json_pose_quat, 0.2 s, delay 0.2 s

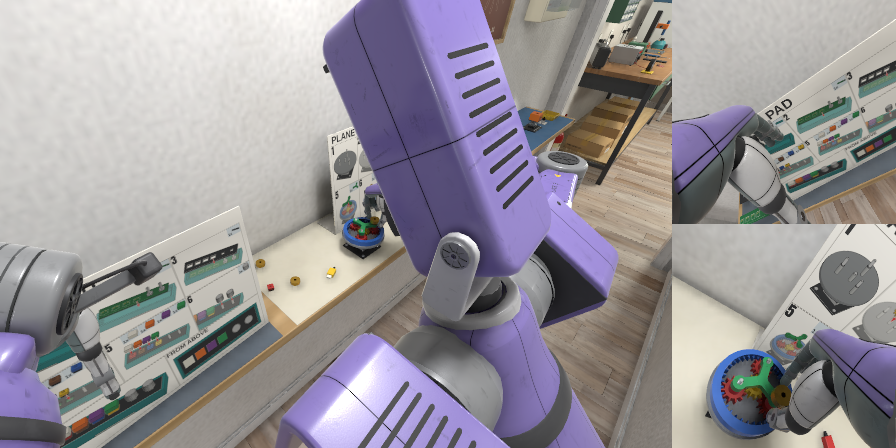R 439 -362 978, -1 -1 -100, 97 -23 -1, 18, tips 15 24 124, 15 70 126, 6 43 72, -10 40 66. L 391 308 1173, 0 0 -100, -100 0 0, 96, tips 15 12 123, 21 -106 124, 4 -106 125, -13 -107 122. Base. Camera 33 302 1544, 50 -62 -61, -76 -65 3
{"right": {"position": [0.439, -0.362, 0.978], "rotation": [0.001, -0.785, -0.619, 0.006], "gripper": 0.018, "thumb": [0.015, 0.024, 0.124], "index": [0.015, 0.070, 0.126], "middle": [0.006, 0.043, 0.072], "ring": [-0.010, 0.040, 0.066]}, "left": {"position": [0.391, 0.308, 1.173], "rotation": [0.000, 0.707, -0.707, 0.001], "gripper": 0.096, "thumb": [0.015, 0.012, 0.123], "index": [0.021, -0.106, 0.124], "middle": [0.004, -0.106, 0.125], "ring": [-0.013, -0.107, 0.122]}, "base": [0.000, 0.000, 0.000]}

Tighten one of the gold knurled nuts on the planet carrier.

{"right": {"position": [0.440, -0.364, 0.978], "rotation": [0.001, -0.506, -0.862, 0.001], "thumb": [0.015, 0.023, 0.124], "index": [0.015, 0.069, 0.125], "middle": [0.006, 0.044, 0.074], "ring": [-0.010, 0.040, 0.065]}, "left": {"rotation": [0.000, 0.707, -0.707, 0.000]}}
